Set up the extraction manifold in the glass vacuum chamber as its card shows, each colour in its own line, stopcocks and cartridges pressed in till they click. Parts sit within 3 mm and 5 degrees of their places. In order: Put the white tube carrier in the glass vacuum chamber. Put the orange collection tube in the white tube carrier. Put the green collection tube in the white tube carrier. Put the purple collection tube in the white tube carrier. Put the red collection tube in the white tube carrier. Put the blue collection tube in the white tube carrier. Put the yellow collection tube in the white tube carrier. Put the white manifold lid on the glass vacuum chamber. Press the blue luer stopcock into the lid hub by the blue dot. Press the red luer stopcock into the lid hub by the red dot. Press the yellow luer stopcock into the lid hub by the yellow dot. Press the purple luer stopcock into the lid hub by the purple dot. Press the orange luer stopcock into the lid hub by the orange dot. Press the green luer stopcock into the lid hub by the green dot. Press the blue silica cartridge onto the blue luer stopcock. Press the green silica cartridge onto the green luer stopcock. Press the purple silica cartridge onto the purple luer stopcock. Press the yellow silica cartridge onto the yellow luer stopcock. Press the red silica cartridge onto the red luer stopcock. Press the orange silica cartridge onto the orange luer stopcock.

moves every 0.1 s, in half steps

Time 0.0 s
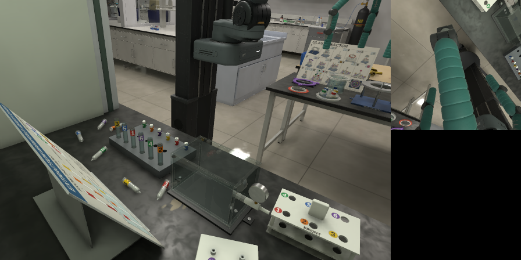C529 R600523400499600500437500423128e570448451

hold
B500500497
B501500488
B501500476
B502500463
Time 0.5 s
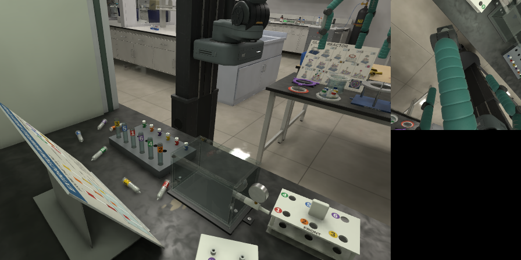C529 R594523397499600500433499426128e568448450

B502500452
B503500443
B503500436
B503501430
B503501425
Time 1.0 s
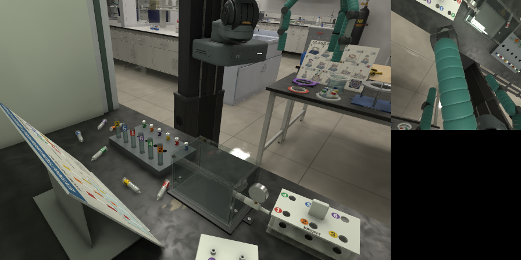C529 R563523384499600500418500443128e551448442

B504500422
B504501422
B503502425
B503501428
B503501434
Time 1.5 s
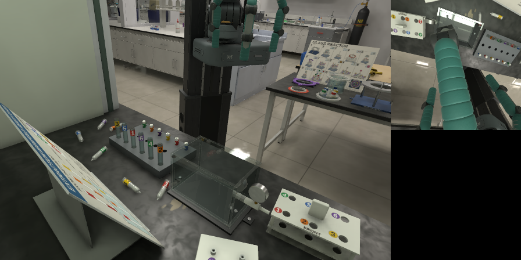C529 R523523378500600500405500469128e527448437

B502502441
B502502450
B502501460
B501500472
B500500484
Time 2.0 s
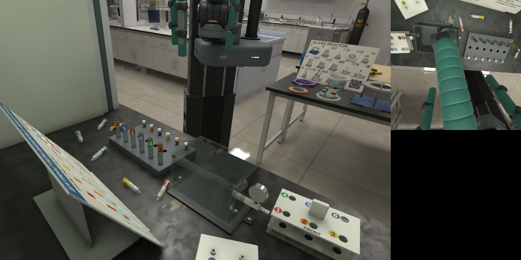C529 R500523380500600500401500484128e512448438

hold
hold
hold
hold
hold
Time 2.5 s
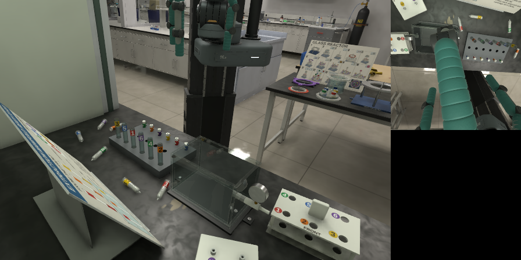C529 R500523381500600500401500484128e512448439

hold
hold
hold
R513510494500504500460
R528522486500508498460
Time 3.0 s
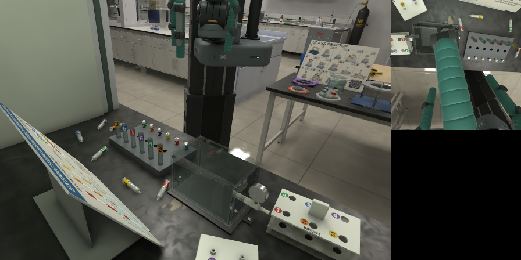C529 R502525380500600500401500486127e512448438

R553540474499514496460
R570554466499520496460
R581562460497522494460
R583564460497522494460
R583564460497522494460
